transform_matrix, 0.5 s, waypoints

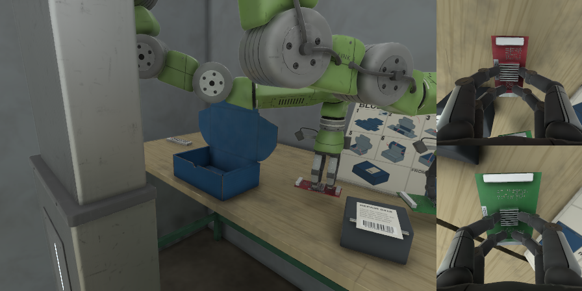R 548 -406 880, 1 0 -100, 84 54 0, 26, tips 19 -21 147, 18 22 147, -18 11 144, -18 -12 144. L 433 -162 874, 0 0 -100, 96 28 0, 29, tips 18 22 147, 18 -23 147, -18 -12 144, -18 13 144. Base. Camera -224 -442 1165, 65 70 -28, 74 -68 1
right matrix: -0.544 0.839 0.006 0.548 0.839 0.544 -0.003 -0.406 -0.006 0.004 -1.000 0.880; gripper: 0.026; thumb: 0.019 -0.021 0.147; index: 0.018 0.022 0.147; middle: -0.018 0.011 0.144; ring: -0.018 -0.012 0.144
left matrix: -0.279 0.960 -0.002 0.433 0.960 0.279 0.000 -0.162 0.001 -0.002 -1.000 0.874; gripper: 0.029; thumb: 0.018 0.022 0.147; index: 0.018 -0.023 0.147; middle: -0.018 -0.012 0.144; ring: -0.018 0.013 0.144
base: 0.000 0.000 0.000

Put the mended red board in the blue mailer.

right matrix: -0.984 0.178 0.004 0.522 0.178 0.984 0.004 -0.362 -0.003 0.005 -1.000 0.923; gripper: 0.011; thumb: 0.019 -0.014 0.145; index: 0.018 0.012 0.144
left matrix: -0.777 0.629 -0.013 0.343 0.629 0.777 0.002 -0.132 0.011 -0.006 -1.000 0.905; gripper: 0.014; thumb: 0.018 0.015 0.145; index: 0.018 -0.012 0.144
base: 0.001 0.000 0.000
